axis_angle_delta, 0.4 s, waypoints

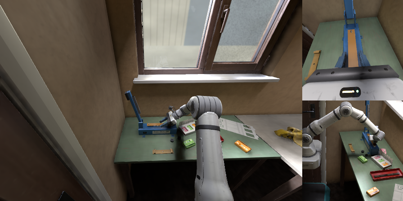R 641 171 93, -14 78 -62, 98 18 0, 39. Camera 13 164 688, 85 13 -51, 15 -99 0

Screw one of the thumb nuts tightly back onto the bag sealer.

position: 0.0 0.0 0.5; rotation: -0.67 0.65 0.37 0.1; gripper: 4.2
